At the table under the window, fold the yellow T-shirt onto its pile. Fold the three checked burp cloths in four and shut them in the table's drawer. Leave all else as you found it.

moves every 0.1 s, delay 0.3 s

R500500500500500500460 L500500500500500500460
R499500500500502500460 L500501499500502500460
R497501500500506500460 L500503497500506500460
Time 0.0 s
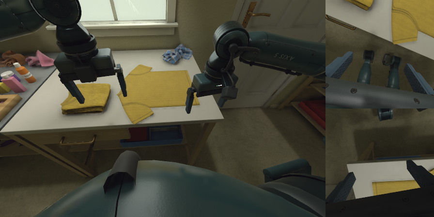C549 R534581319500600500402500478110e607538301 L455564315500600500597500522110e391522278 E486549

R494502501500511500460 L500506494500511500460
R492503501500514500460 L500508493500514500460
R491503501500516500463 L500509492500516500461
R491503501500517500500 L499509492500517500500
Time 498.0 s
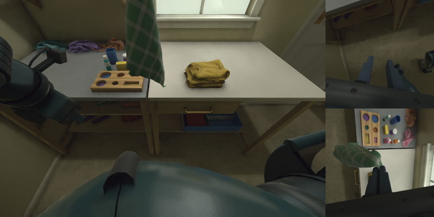C549 R488485347480587545481451585003e553485302 L438569302493594533588522458027e371538259 E486548

B492459484
B492459484
B492459484
B492459483
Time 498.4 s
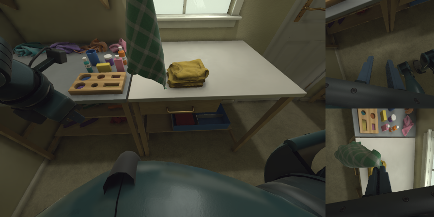C549 R488485347480587545481451585003e552485302 L438569302493594533588522458027e371538258 E486548

B492460484
B492461484
B492462485
B493463485
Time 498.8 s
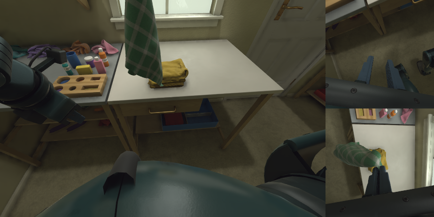C549 R488485347480587545481451585003e552485302 L438569302493594533588522458027e371538258 E486548

B493464486
B493465486
B493466486
B494468487
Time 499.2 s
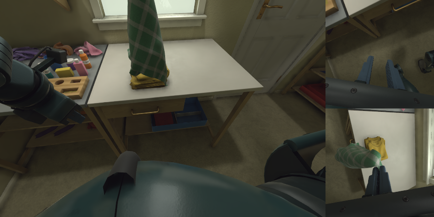C549 R488485347480587545481451585003e553485302 L438569302493594533588522458027e372538259 E486548

B494470488
B495472489
B495474489
B495475490
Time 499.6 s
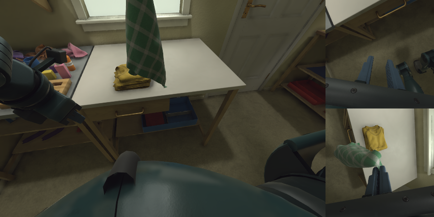C549 R488485347480587545481451585003e553485302 L438569302493594533588522458027e372538259 E486548

B496478491
B496480493
B497483493
B497485494
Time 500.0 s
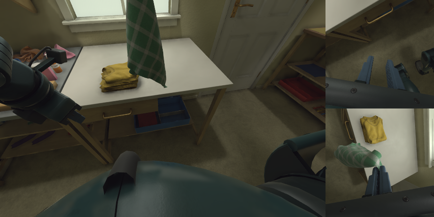C549 R488485347480587545481451585003e554485302 L438569302493594533588522458027e372538259 E486548

B498488495
B498490496
B499493497
B499495498
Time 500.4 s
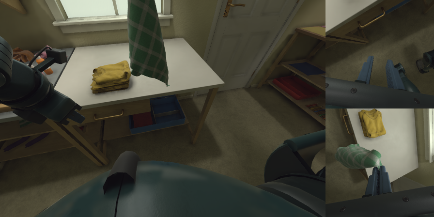C549 R488485347480587545481451585003e554485302 L438569302493594533588522458027e373538259 E486548

hold
B503498500
B511495501
B520491501
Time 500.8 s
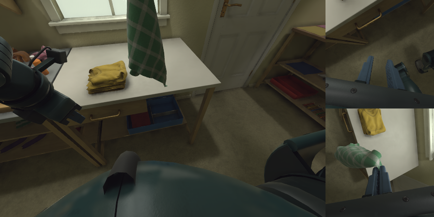C549 R488485347480587545481451585003e555485302 L438569302493594533588522458027e374538259 E486548

B529487500
B537483500
B543480501
B549477502
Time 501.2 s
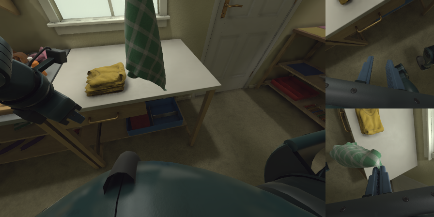C549 R488485347480587546481451585003e555484301 L438569302493594533588522458027e373538258 E486548

B555475501
B559473501
B562472501
B564471502
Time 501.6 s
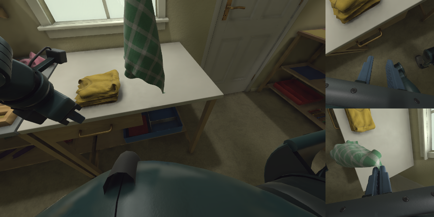C549 R488485347480587545481451585003e555485299 L438569302493594533588522458027e373538257 E486548

B565471502
B564471502
B562471501
B559472501
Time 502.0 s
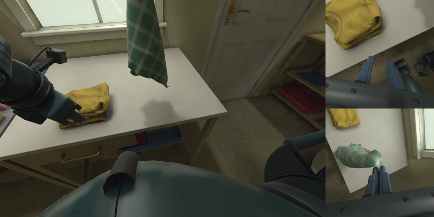C549 R488485347480587545481451585003e554485298 L438569302493594533588522458027e373538256 E486548

B555475501
B550478501
B543480501
B537483501
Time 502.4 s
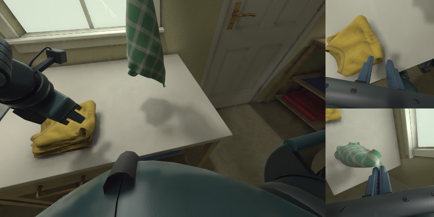C549 R488485347480587545481451585003e554484299 L438569302493594533588522458027e373538256 E486548

B529486501
B521490500
B512494500
hold
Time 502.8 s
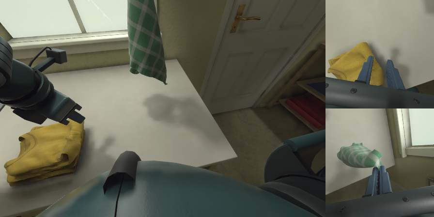C549 R488485347480587545481451585003e555484300 L438569302493594533588522458027e373538257 E486548

hold
B500500500
hold
hold
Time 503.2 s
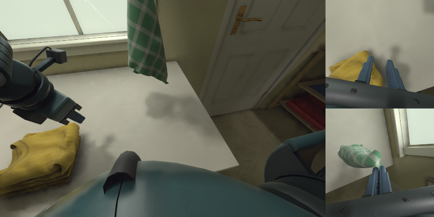C549 R488485347480587545481451585003e555484302 L438569302493594533588522458027e374538259 E486548

hold
hold
hold
hold
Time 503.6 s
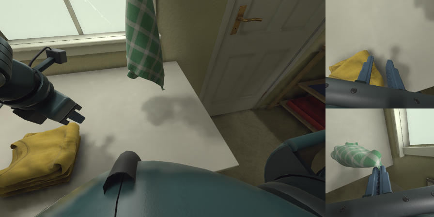C549 R488485347480587545481451585003e555485302 L438569302493594533588522458027e374538259 E486548

hold
hold
hold
hold
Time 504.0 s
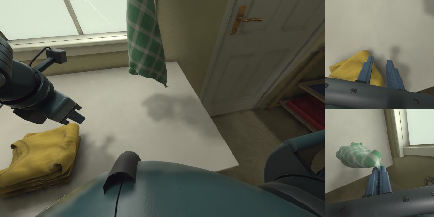C549 R488485347480587545481451585003e555485302 L438569302493594533588522458027e374538259 E486548

hold
hold
hold
hold
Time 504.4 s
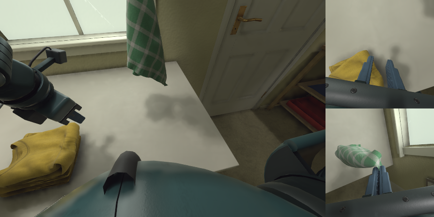C549 R488485347480587545481451585003e555485302 L438569302493594533588522458027e374538259 E486548

hold
hold
hold
hold
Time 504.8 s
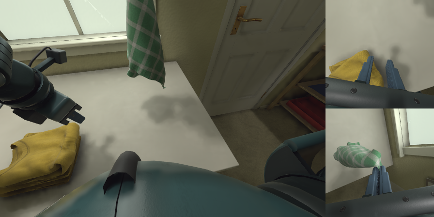C549 R488485347480587545481451585003e555485302 L438569302493594533588522458027e374538259 E486548

hold
hold
hold
hold
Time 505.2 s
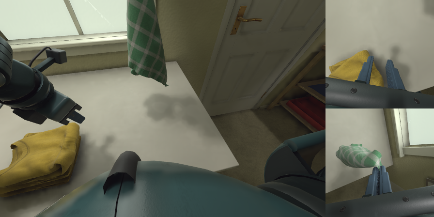C549 R488485347480587545481451585003e555485302 L438569302493594533588522458027e374538259 E486548

hold
hold
hold
hold
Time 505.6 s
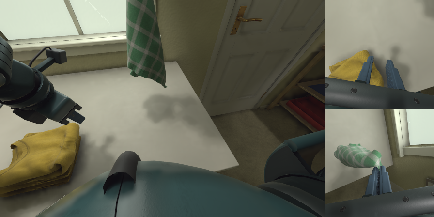C549 R488485347480587545481451585003e555485302 L438569302493594533588522458027e374538259 E486548

hold
hold
hold
hold
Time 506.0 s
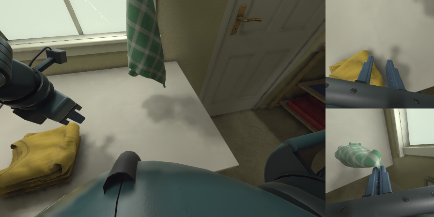C549 R488485347480587545481451585003e555485302 L438569302493594533588522458027e374538259 E486548

hold
hold
hold
hold
hold
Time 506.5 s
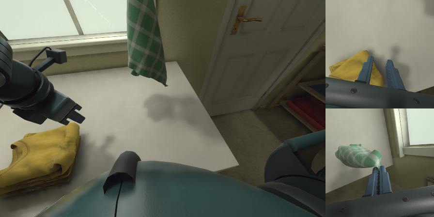C549 R488485347480587545481451585003e555485302 L438569302493594533588522458027e374538259 E486548

hold
hold
L500500501500501500528
R501500500500497500500 L499497503500503499500
